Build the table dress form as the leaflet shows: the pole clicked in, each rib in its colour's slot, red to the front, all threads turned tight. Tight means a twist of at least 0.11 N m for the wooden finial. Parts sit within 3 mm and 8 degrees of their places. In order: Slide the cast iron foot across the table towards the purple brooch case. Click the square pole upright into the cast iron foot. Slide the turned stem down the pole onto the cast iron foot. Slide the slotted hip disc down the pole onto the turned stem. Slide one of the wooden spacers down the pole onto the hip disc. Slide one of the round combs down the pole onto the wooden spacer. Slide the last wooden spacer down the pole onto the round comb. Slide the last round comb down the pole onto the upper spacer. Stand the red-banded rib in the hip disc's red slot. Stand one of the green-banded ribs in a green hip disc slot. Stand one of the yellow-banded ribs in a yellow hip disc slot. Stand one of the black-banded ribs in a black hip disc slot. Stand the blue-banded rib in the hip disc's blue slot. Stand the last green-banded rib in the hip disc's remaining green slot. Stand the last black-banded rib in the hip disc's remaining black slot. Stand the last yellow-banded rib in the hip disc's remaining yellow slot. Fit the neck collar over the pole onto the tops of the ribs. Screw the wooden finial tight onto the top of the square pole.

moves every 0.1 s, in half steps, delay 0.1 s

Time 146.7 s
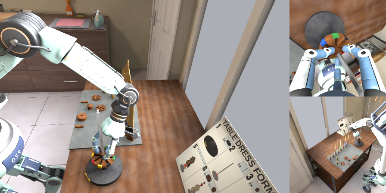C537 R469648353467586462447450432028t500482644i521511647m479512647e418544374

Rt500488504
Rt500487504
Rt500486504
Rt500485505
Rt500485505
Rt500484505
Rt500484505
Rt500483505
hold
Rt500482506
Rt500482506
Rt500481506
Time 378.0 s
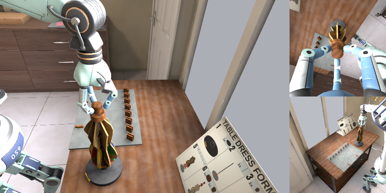C537 R468586352500600500400500493037t500473647i522513646m476512647e383512367

R500500500500476500500m501501500
R500500500500432500500
R500500500500402500500i501500500
R500500500500394500500
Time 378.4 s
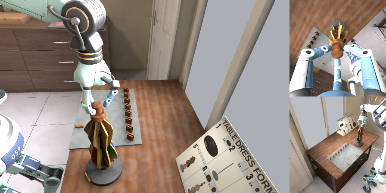C537 R468586352500600500413500450038t500473647i523513647m476513647e383512367

R500500500500394500500
R500500500500392500500
R500500500500392500500
R500500500500394500500
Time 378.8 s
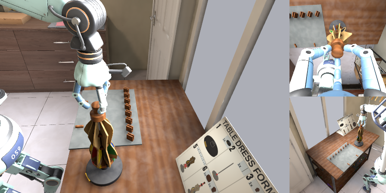C537 R468586352500600500477500403038t500473647i524513647m476513647e383512367

R500502500500392500500
R500500500502390500500
R500500500502392500500
R500500500500392500500
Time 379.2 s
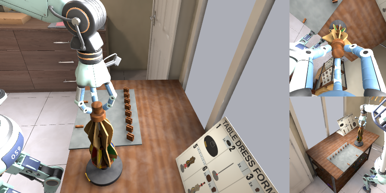C537 R468586352499600500555501417038t500473647i524513647m476513647e383512367

R500500500500392498500
R500500500500394500500
R500500500500392500500
R500500500500390500500
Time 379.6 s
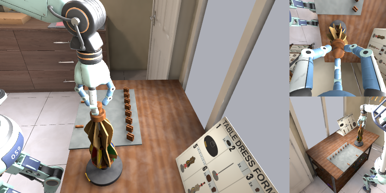C537 R468587353500600500599500484038t500473647i524513647m476513647e383512367

R500500500500392500500
R500500500500392500500
R500500500500392500500
R500500500500390500500
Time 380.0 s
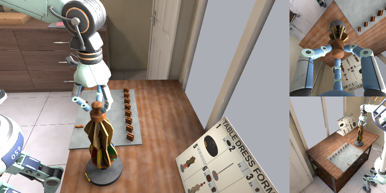C537 R468587352500600500579500561038t500473647i524513647m476513647e383512367

R500500500500390500500
R500500500500390500500
R500500500500394500500
R500502500500394500500
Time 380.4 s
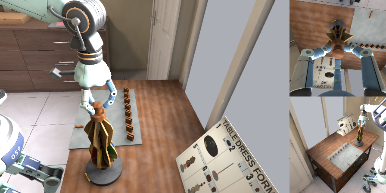C537 R468586352499600500509500600038t500473647i524513647m476513647e383512367

R500502500500392500500
R500500500500392498500
R500500500500390498500t500505500i495498500m505497500
R500500500500390500500
